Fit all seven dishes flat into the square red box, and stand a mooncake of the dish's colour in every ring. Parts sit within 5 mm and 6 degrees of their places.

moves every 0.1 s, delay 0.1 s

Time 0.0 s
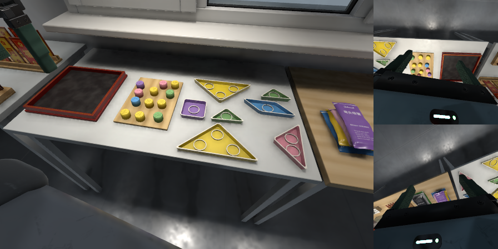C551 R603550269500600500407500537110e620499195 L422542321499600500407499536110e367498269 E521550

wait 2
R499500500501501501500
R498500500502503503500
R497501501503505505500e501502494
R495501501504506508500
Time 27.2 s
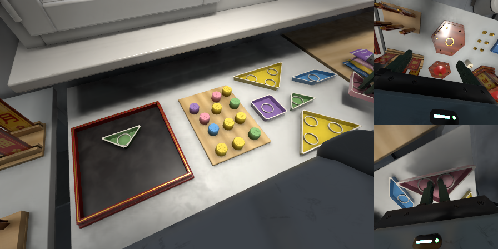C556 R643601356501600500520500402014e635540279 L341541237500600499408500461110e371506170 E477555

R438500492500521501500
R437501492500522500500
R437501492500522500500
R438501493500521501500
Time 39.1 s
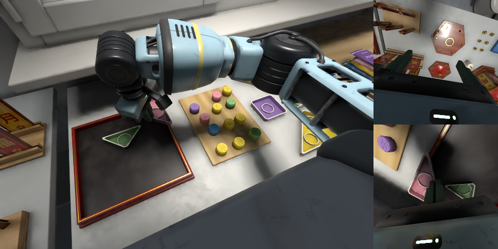C555 R467601326506599516467517407003e542553323 L341541237500600499408500461110e372506170 E477555

Re496502499
hold
hold
R500506501501500500500
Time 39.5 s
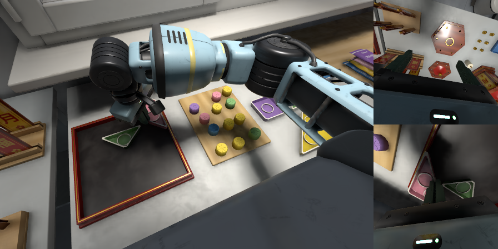C556 R465603325506599516464517408003e539553322 L341541237500600499408500461110e371506170 E477555

R500511502
R500514501500500499500
R500512500
R500509500
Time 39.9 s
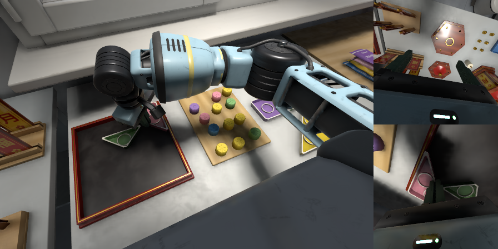C556 R465608326506599516464517408003e539556321 L341541237500600499408500461110e371506170 E477555

R500506500500500500510
R500504500
hold
hold
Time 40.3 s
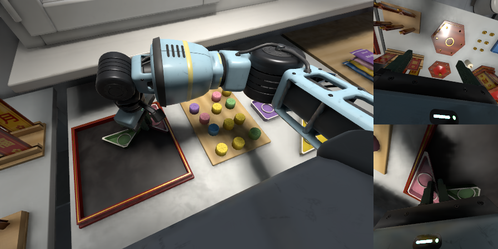C556 R465610326507599516464517408013e539557321 L341541237500600500408500461110e371506170 E477555

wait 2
R500486500
R501473500
R501469500
R500474500
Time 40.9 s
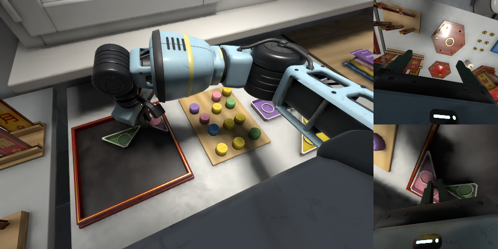C556 R465604326506599516464517408013e539555322 L341541237500600499408500461110e371506170 E477555

R500484500500500500500
hold
hold
hold
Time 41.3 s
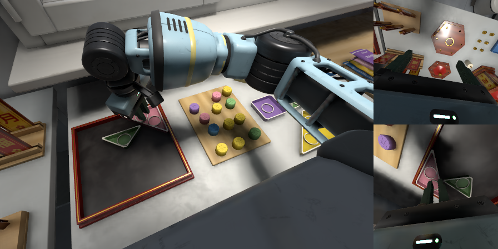C556 R465597326506598516464517408013e538551322 L341541237500600499408500461110e371506170 E477555

B499502500
B497509500
B494517500
B492524500
B491526500
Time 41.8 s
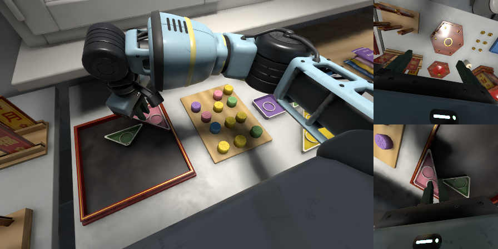C556 R465597326506599516464517408013e538551322 L341540237500600499408499461110e371506169 E477555

B492522500
B495514500
B498506500
hold
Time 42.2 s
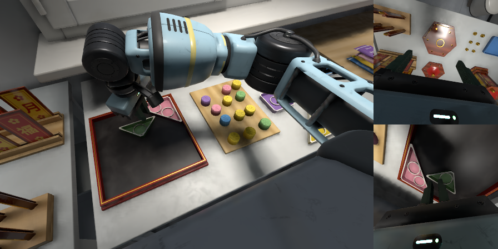C555 R465597326507598516464518408013e539551322 L341541238500600500408500461110e372506170 E477555

hold
hold
hold
R502500501500500500503
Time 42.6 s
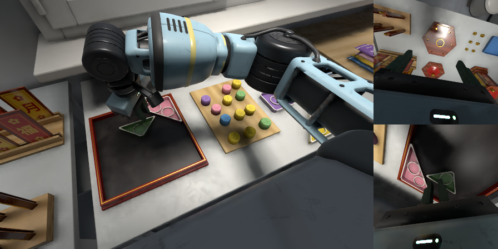C556 R465597326506598516464517408013e538551322 L341541237500600500408500461110e371506170 E477555

R514500505
R528500511
R543500517
R553501521
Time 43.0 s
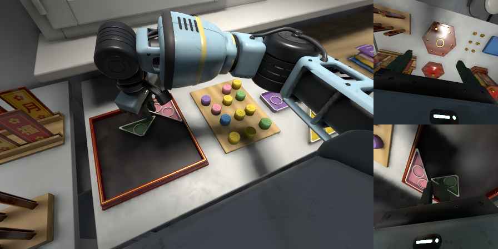C556 R471597328506598516464517408016e545552323 L341541237500600500408500461110e371506170 E477555

R558501523e558498503
R559501523e559497498
R559501523e556497494
R558501523e554497490
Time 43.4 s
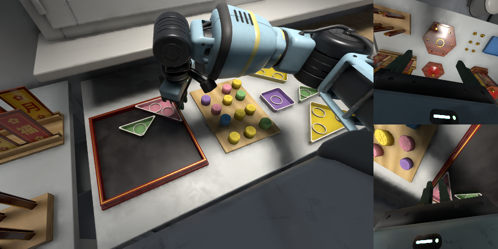C556 R495597337506599516464517408016e569552324 L341541237500600500408500461110e371506170 E477555

R558502522e550496487
R558501522
R558502522
R557502523500501500497
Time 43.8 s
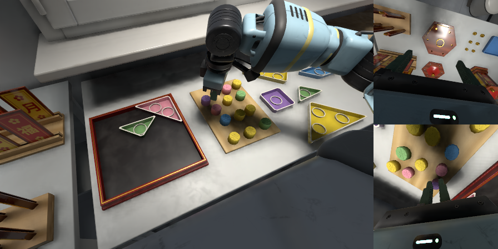C556 R521598347506599516464517408016e592550319 L341541237500600500408500461110e371506170 E477555

R559502523
R559502523
R557502523500500499500e530492479
R558502522
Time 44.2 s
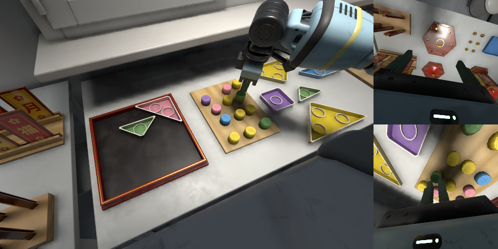C556 R546599357506599516463517408013e609549309 L341541237500600500408500461110e371506170 E477555

R558501522
R558502523
R558502523500500500500
R558502523
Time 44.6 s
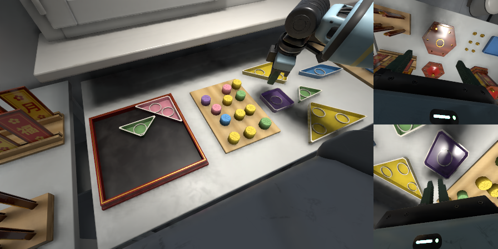C556 R571600367506599516464517408013e619546301 L341541237500600500408500461110e371506170 E477555

R557501522
R558501522
R557501523500500500500e500497500
R557502523e495498507
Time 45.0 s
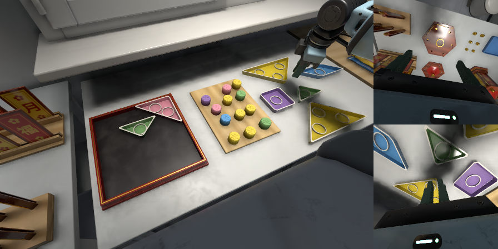C556 R597600377506599515464517408013e623546297 L341541237500600500408500461110e371506170 E477555

R555503522e491501511
R549507520500500500503e486503515
R534513514
R518518508
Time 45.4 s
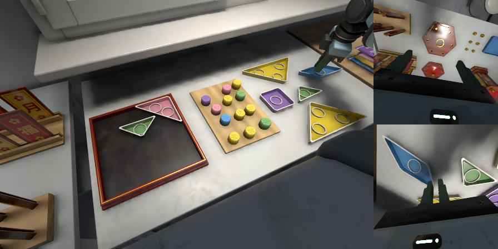C556 R621602387505599515463516408016e619546301 L341541237500600500408500461110e371506170 E477555

R507513503
R501504501
hold
hold
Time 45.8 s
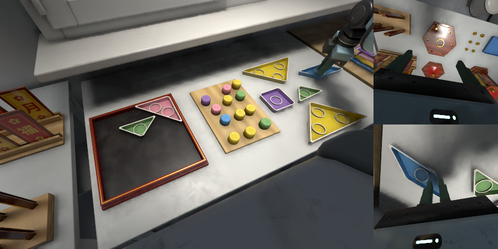C556 R626607389506599515463516408016e616548303 L341541237500600499408500461110e371506170 E477555

R498506501
R498512501
R498515501
R500513501501501500500
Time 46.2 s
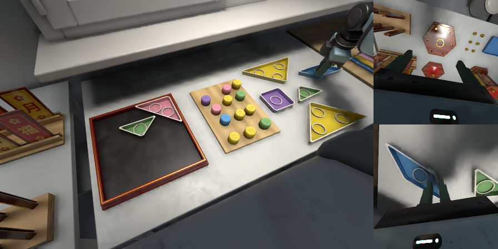C556 R625610389506599515463516408016e616549303 L341541237500600499408500461110e371506170 E477555

R500509500
R500505500500500500500
hold
hold
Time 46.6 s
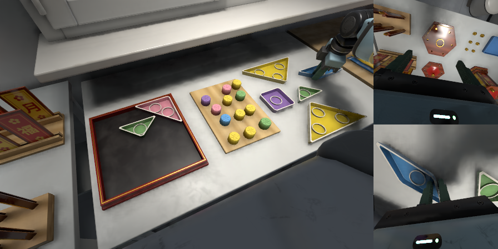C556 R625614389506599516463517409016e615550304 L341541237500600500408500461110e371506170 E477555

hold
R500500500500500500484
hold
hold
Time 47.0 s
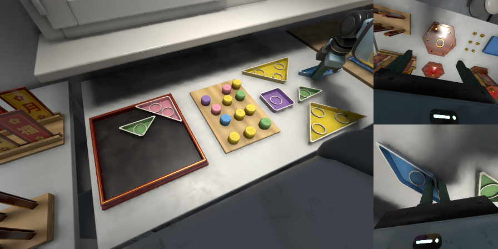C556 R625614389506599516463517409008e615550304 L341541237500600499408500461110e371506170 E477555

hold
hold
hold
R500485500
R497470499
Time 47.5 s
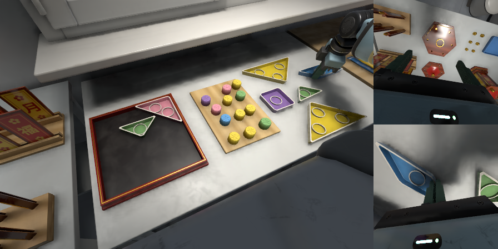C556 R625614389506599515463517409003e615551304 L341541237500600499408500461110e371506170 E477555

R481462494
R462465487
R448478482
R442492480e507495494
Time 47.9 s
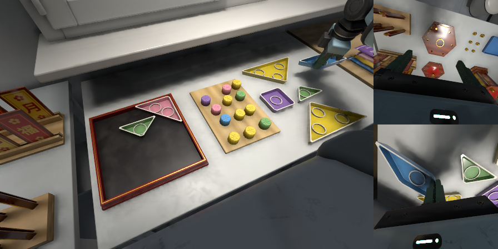C556 R614599385506599516463517409003e620546300 L341541237500600499408500461110e371506170 E477555

R438500479500500500500
R437501478
R437501478
R437500479
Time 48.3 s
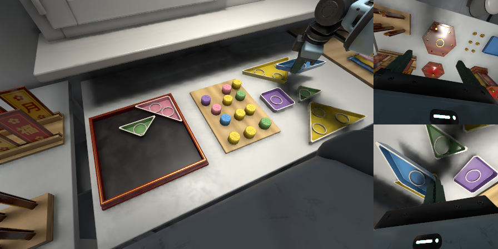C556 R587598376506599516463517409003e621545299 L341541237500600499408500461110e371506170 E477555

R437500479
R437501479500499500500e481503517
R438501479e478500519
R438500479
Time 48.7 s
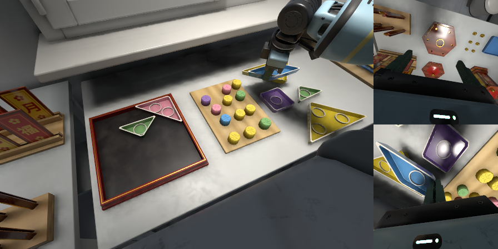C556 R560598367506598516463517409003e615547304 L341541237500600499408500461110e371506170 E477555

R438500479
R438499479
R438500479
R438500479e458504520
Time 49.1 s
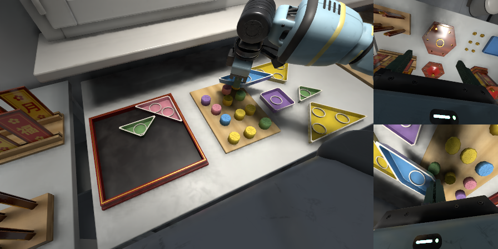C556 R533598357506599516463517408003e602549314 L341541237500600499408500461110e371506170 E477555

R439500479e455502518
R439500479e450503516
R438500479e447504513
R438500479500499501500e446504509
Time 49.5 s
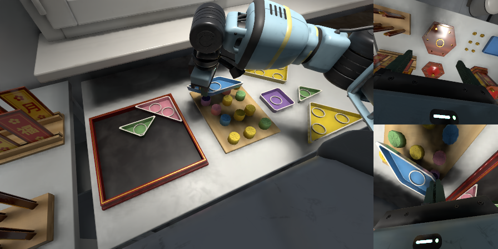C556 R506598348507599516464517408003e581551322 L341541237500600499408500461110e371506170 E477555

R438500479e443500506
R439500479
R438499479
R438499479
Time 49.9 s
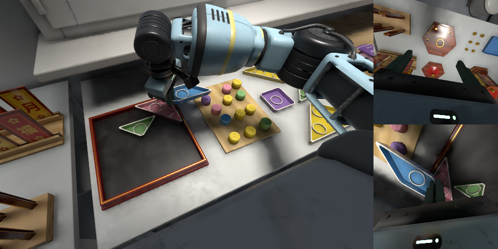C556 R479598339506599515464517408003e557551325 L341541237500600499408500461110e371506170 E477555

R439500479
R440500479500499500500
R442502480e442493478
R446505481
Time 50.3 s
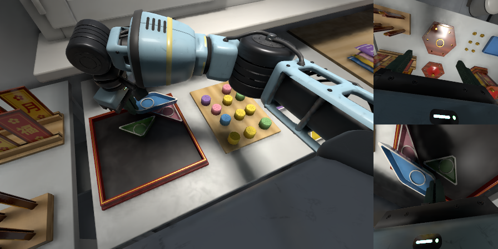C556 R453598330506599515465516408003e530551319 L341541237500600499408500461110e371506170 E477555

R460511486
R476515492
R490511498
R498504500
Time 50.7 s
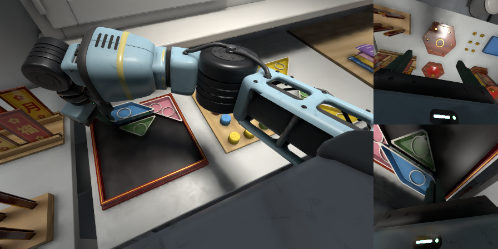C556 R438603324506599515465517408003e512551310 L341541237500600499408500461110e372506170 E477555

hold
hold
R500505501499501498500
R500510502499501497500
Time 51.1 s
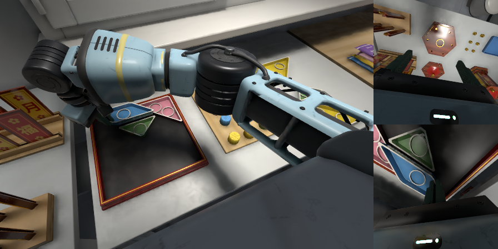C556 R438604325506599515465517408003e512552309 L341541237500600499408500461110e371506170 E477555

R499513501
R499511500
R500508500
R500506500500500500510
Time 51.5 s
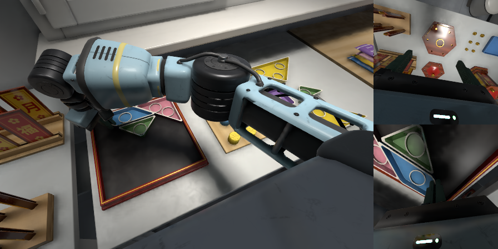C556 R437609325508599515465517408003e510554307 L341541237500600499408500461110e371506170 E477555

hold
R500501500
hold
hold
hold
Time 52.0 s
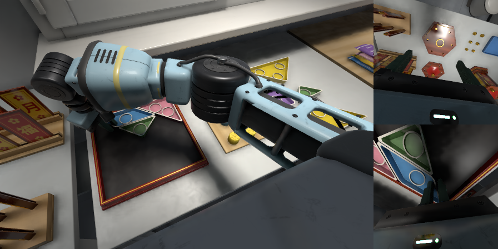C556 R437610325508599514465517408013e510555307 L341541237500600499408500461110e371506170 E477555

R502486501
R508473503500500500503
R526475512
R546486520e546494529
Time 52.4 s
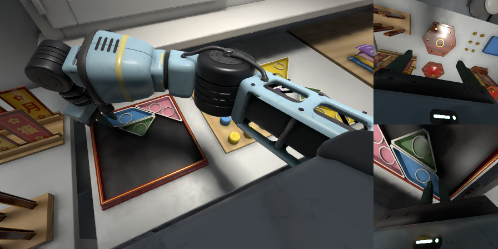C555 R440603326508599515465517408016e512552309 L341541237500600500408500461110e372506170 E477555

R557494525500501500500
R559498525
R558500524
R558500525500500500497
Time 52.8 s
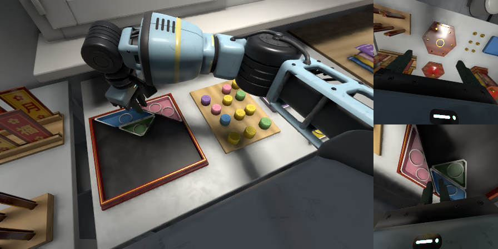C556 R464600336508599515464517408016e534552321 L341541237500600500408500461110e371506170 E477555

R558500525e557499509
R557500525e554496505
R557499525e552496501
R558500524e552499497
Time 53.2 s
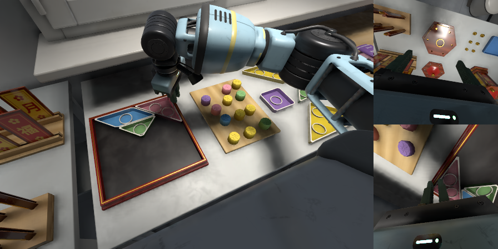C556 R489601347508599515464517408013e558552325 L341541237500600500408500461110e371506170 E477555

R557500524e550498494
R557500525e546497492
R557499525e545496489
R557500524e542496487
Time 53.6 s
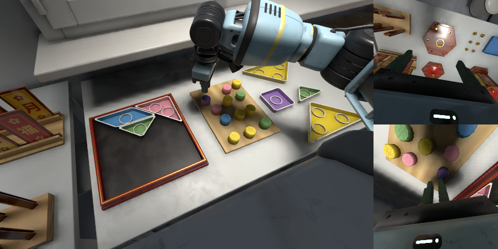C556 R514600358508599515464517408013e580551322 L341541237500600500408500461110e371506170 E477555

R557500524e538496486
R558500524500501500500e535496485
R558499525e531496485
R558499525e528495485
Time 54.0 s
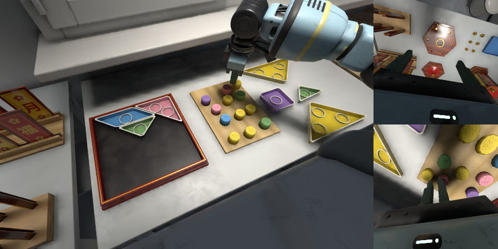C556 R539600369507599515463516409013e597549316 L341541237500600500408500461110e371506170 E477555

R557500525
R557500525
R554502523
R549505521500500501503
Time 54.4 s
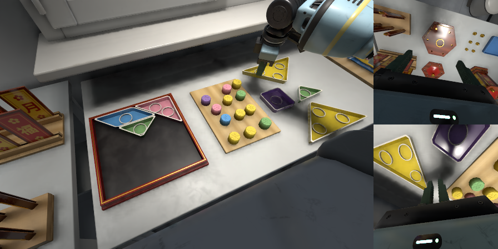C556 R564600380507599515463516409013e607548311 L341541237500600500408500461110e371506170 E477555

R535512515
R520517508
R507512503
hold
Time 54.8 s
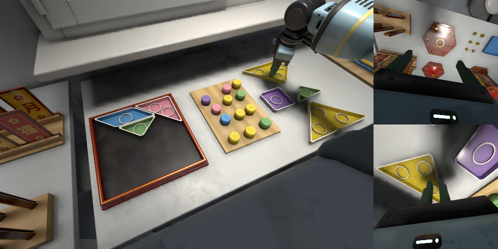C556 R578605385506599515463516408016e610549308 L341541237500600500408500461110e371506170 E477555

hold
hold
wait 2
R499507500
R498513500501500500500
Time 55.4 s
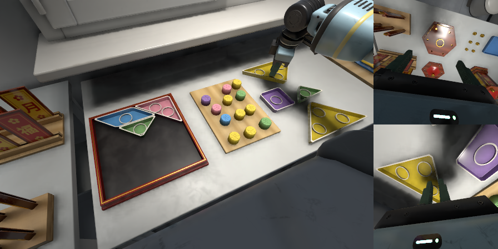C556 R578606385506599515463516409016e610549308 L341541237500600499408500461110e371506170 E477555

R498517500
R499515500
R500511500
R500505500
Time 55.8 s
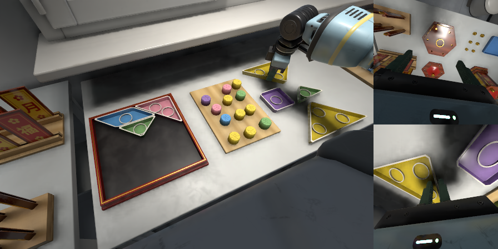C556 R577612385506599516463517409016e610551308 L341541237500600499408500461110e371506170 E477555

R500502500
hold
R500500500500500500484
R500500500
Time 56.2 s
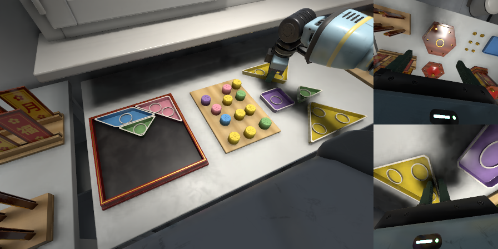C556 R577613385506599516463517409016e610552308 L341541237500600499408500461110e371506170 E477555

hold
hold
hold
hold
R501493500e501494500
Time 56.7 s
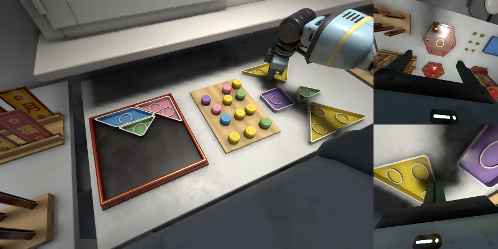C556 R577613385506599516463517409003e610552308 L341541237500600499408500461110e371506170 E477555

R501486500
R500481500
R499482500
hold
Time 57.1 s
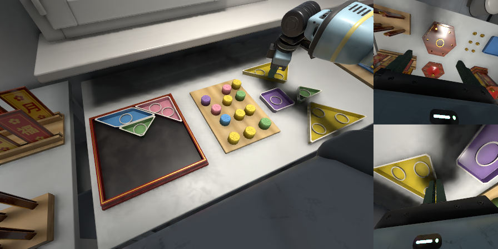C556 R577608385506599516463517409005e610550308 L341541237500600499408500461110e371506170 E477555

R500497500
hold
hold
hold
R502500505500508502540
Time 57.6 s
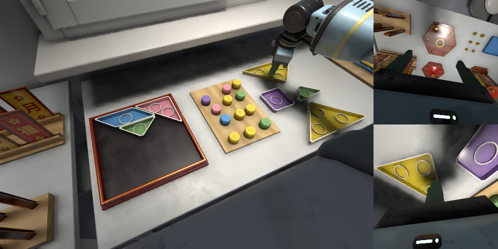C556 R577606385506599516463517409000e610549308 L341541237500600499408500461110e371506170 E477555

R505500511500517504540
R508501517500526507540
R509501521499532509540
R509501522498534509540
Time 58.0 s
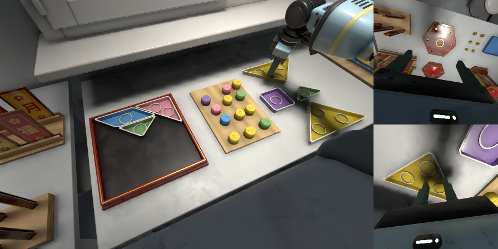C556 R580606391503599514437513424042e607550310 L341541237500600499408500461110e371506170 E477555

R508501521498532508535
R507502516498525506500
R505502511498517505500
R503501505499509502500
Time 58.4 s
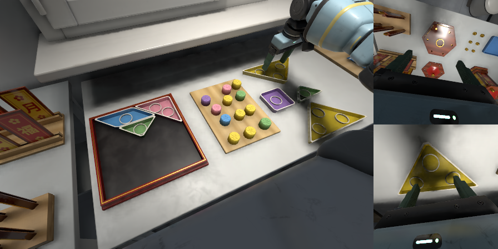C556 R583607399497599510410502456084e597551316 L341541237500600499408500461110e371506170 E477555

R501500502500503500500
hold
hold
R500506501
R500512502500500501500
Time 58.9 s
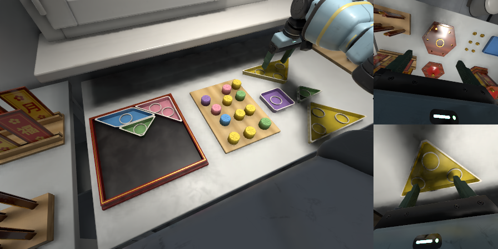C556 R583607400496599510408500461084e595551317 L341541237500600499408500461110e371506170 E477555

R499515502
R500514502
R500509501
R500505500499500500500
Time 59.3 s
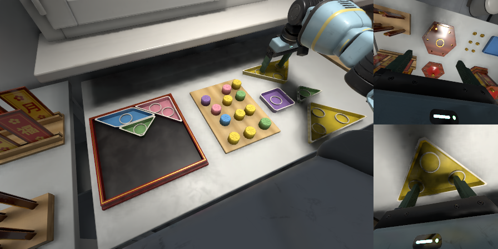C556 R583613400495599510408499461084e592553318 L341541237500600499408500461110e371506170 E477555

R502502495497500499500
R504501489495500497500
R506501486494500497500
R507501486494500498500
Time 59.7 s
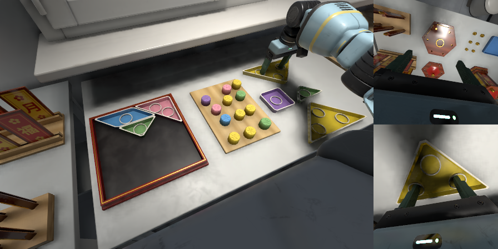C556 R584614398497600506408500461084e592554318 L341541237500600499408500461110e371506170 E477555

R505501491496500498500
R501500497498500499500
R499500500
hold
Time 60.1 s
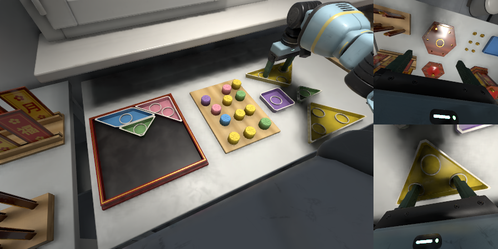C556 R586614395500600500408500461084e593554318 L341541237500600500408500461110e371506170 E477555

R500500500
hold
R500500501
R499501503500500500480
hold
